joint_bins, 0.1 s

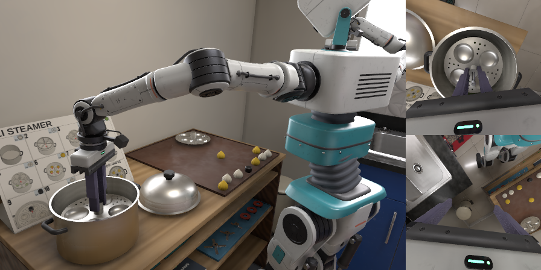R joints 146 75 -108 118 -59 115 -112, 300 -351 396, 0 0 -100, 34 94 0, 128. L joints 57 108 -87 71 110 -67 7, 189 738 112, 0 0 -100, -73 68 0, 24. Torso joints 396. Base. Camera -519 868 558, 80 -51 -33, -52 -85 5

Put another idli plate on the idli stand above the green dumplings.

128 128 128 128 128 128 128 255 128 128 128 128 128 128 128 88 128 128 128 128
